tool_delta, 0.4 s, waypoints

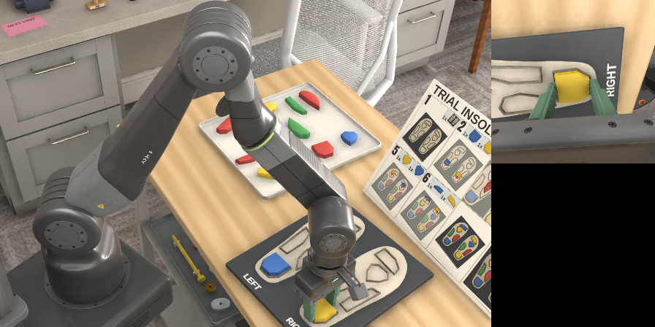R 150 1066 759, 0 100 0, -79 0 -61, 45. Base. Camera 1102, 1 68 74, 100 -1 0

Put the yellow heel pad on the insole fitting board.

R500500500500500500515 B500500500
